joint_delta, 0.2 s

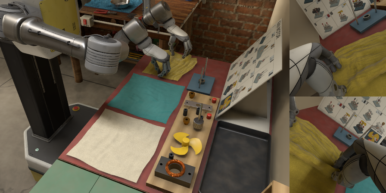R joints 85 25 -93 119 41 -88 120, 544 102 19, 3 6 -100, 100 0 3, 0, tips 18 44 133, 24 59 135, 6 62 135, -11 55 131. L joints 50 81 -71 133 32 -57 84, 572 293 17, 4 -9 -100, -100 1 -4, 43, tips 14 -21 134, 25 -80 135, 6 -80 135, -11 -81 131. Torso joints 561. Base. Camera 855 -846 677, -29 72 -63, 92 38 1

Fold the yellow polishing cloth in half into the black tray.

R500500500499501500500499t501517493i498489495m499494497r500500500 L494497499498489501506488t501488498i500507499m500504499r500506500 B500500500
